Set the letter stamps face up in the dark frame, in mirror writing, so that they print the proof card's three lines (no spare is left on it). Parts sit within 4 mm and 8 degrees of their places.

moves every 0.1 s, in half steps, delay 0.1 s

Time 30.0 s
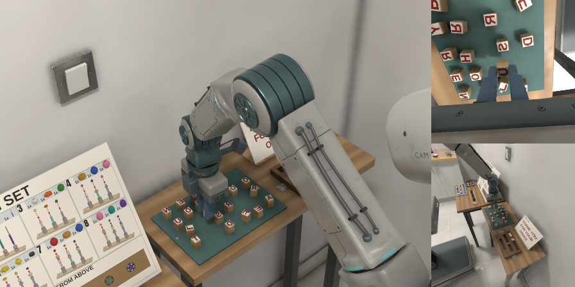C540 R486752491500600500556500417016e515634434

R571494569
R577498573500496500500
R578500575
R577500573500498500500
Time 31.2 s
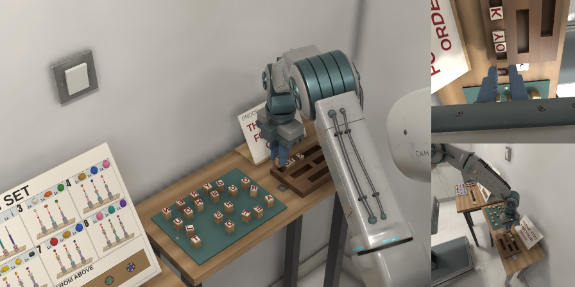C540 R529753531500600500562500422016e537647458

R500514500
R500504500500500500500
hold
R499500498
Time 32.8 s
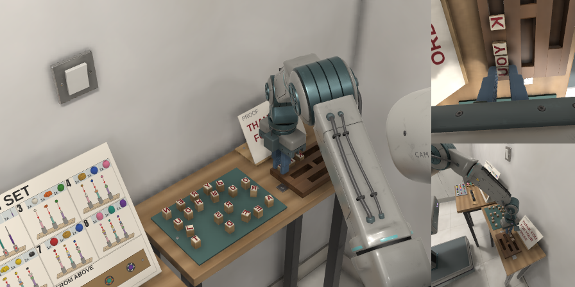C540 R530760532500600500562500422016e537652460

R500500500
hold
hold
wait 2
R499482498500506500500
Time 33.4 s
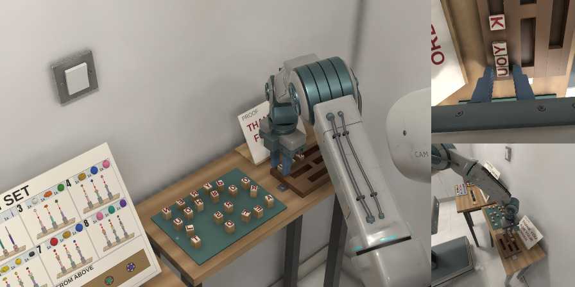C540 R530760532500600500562500422027e537652460

R497464497500512500500
R492458490500524500500
R485468482500532500500
R475478473500536500500e483474479
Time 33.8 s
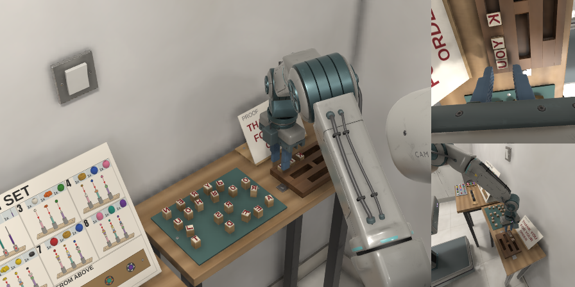C540 R529755531500600500555500416027e536648458

R470486466500538500500
R467492463500538500500
R465498460499538498500
R464500462499538498500
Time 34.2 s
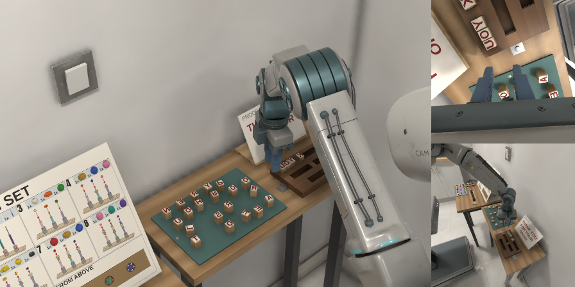C540 R523751524500600500530500405027e532643453

R467502463500536500500
R473512468500536500500
R477520474500536500500
R485522482500536500500
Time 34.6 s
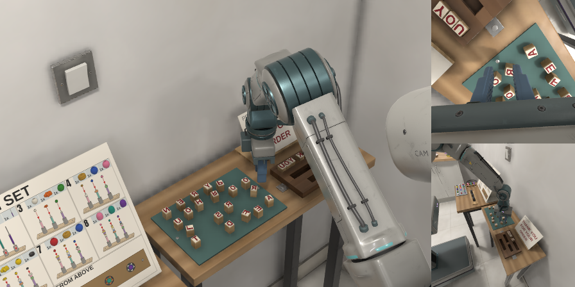C540 R516752517500600500503500400027e525641448

R491518488500532500500
R497508497500518500500
R498502501500506500500
R500500500
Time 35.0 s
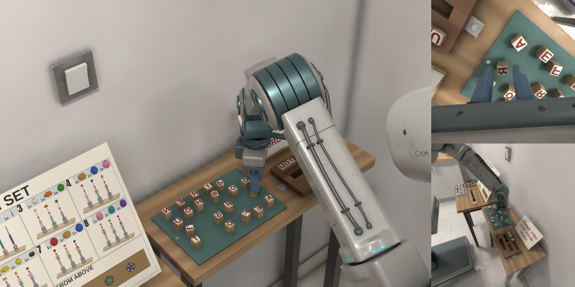C540 R514756514500600500481500402027e521642447

hold
R500502500
R501510502
R503520501500502500500
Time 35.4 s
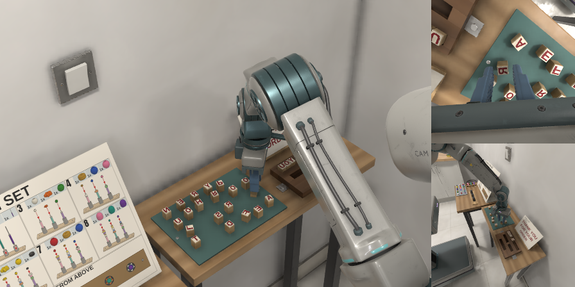C540 R514756514500600500481500402027e521642447

R502522499
R500518500
R500510500
R500506500
